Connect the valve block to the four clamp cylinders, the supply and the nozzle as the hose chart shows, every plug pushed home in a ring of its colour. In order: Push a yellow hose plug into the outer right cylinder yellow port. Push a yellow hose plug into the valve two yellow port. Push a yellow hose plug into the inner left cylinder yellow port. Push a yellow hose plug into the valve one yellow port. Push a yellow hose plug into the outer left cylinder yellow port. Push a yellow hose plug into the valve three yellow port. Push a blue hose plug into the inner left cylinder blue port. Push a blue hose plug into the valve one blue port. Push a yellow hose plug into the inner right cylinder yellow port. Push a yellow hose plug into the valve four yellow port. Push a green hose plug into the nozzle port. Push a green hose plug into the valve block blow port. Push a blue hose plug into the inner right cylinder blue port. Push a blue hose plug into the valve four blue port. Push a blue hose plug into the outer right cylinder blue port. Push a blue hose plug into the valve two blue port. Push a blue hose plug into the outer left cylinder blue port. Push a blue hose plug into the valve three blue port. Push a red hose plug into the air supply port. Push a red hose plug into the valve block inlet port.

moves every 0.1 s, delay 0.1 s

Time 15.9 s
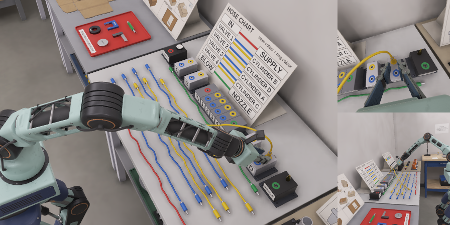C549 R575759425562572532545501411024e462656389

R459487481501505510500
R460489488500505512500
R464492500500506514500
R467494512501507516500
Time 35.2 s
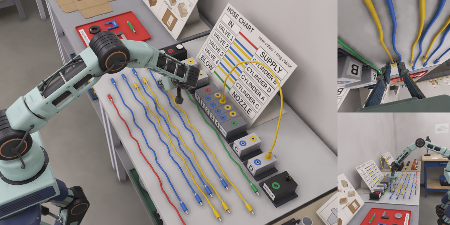C549 R494774527467570563411499455020e460668449

R501502500500500500493
R501502500500500500493
R501502500500500500494
hold
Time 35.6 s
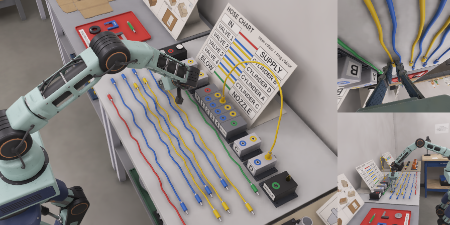C549 R494774527467570563411499454012e460668449

hold
hold
hold
R501489500498496495500
R501477501496493489500
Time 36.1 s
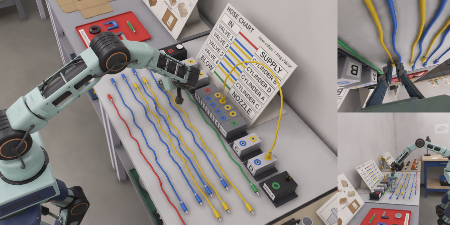C549 R494773527467571562412501452012e459667449

R501472500495491486500
R501476499495489485500
R504481498495488485500
R504485498495488485500
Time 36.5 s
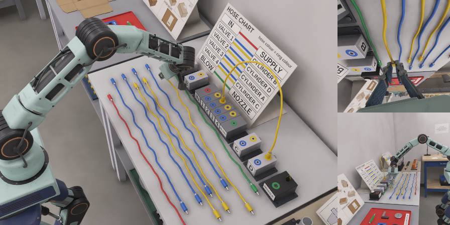C549 R495763527474581553421514441012e452658451

R504486497495489485500
R503487497495489485500
R503488497495489485500
R503488497495489485500
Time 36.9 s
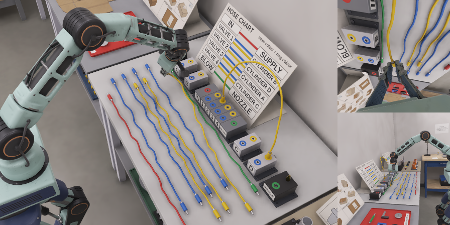C549 R497757526487589543439527425012e443650453

R502487497494489485500
R502487497494489484500
R502489497495489485500
R503489497495489485500
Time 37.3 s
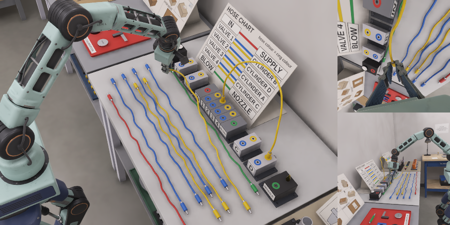C549 R498752524500593535457532416012e436645454

R505491497495489485500
R507493498495489484500
R510496498495489485500
R512498499494489485500
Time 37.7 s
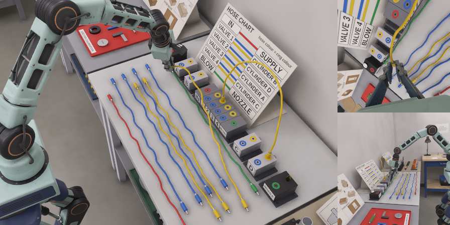C549 R501749523518594530483533407012e428640455

R514499499495489485500
R514500499495489484500
R514500498495489484500
R514500499495489484500
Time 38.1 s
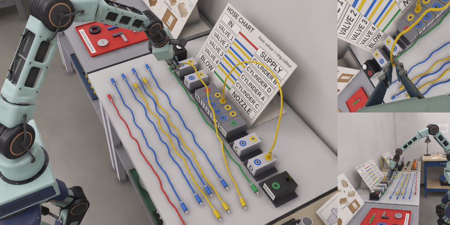C549 R507749522533590528504528404012e425640456

R514500499495489484500
R514501499495489485500
R516502500495489485500
R518505503495489484500
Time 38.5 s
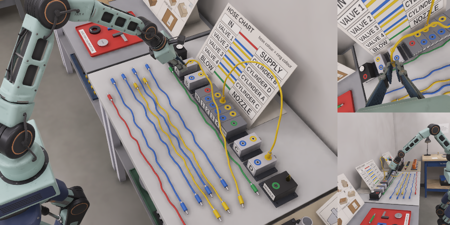C549 R513749522548583528526518405012e422640459

R523507507495490485500
R526511512495490486500
R525512513497492489500
R521511511498495492500
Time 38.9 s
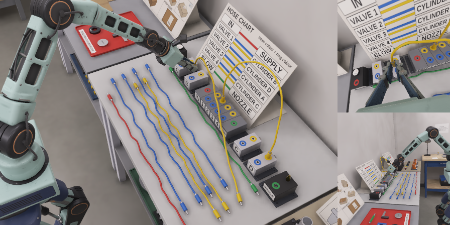C549 R523753526560574531543504410012e422646465

R515507507
R508504504500499499500
R503501502
hold
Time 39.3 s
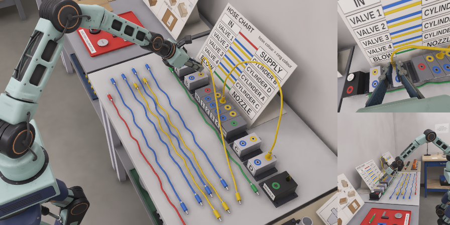C549 R529755529562571533546500411012e426652469

R500500500
hold
hold
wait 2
R501502499
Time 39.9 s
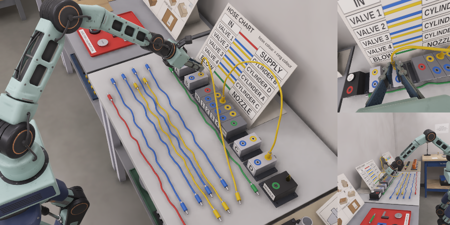C549 R529756529562571533546501411012e426652469

R502504498
R501505498
R500504499
R500504500
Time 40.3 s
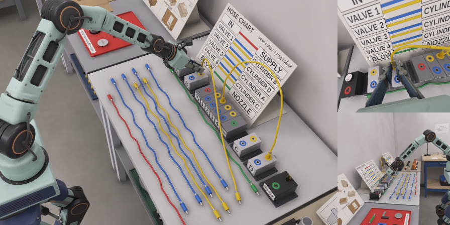C549 R529757528562571533546501411012e427652469

R500504500
R499505499
R499505499
R499507500
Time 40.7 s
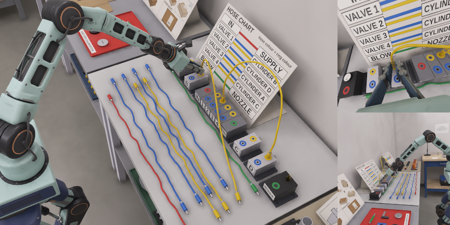C549 R529759528563571533546501411012e427653470

R499507500
R499507500
hold
hold
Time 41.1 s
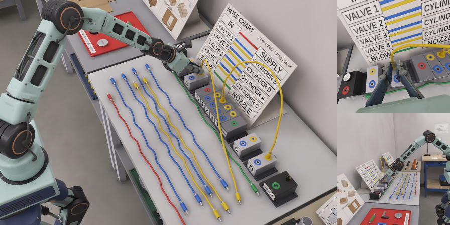C549 R529759528563570533546501411012e427654470

R499509500499500502500
R499513500498500503500
R499516500
R498517499498500503500
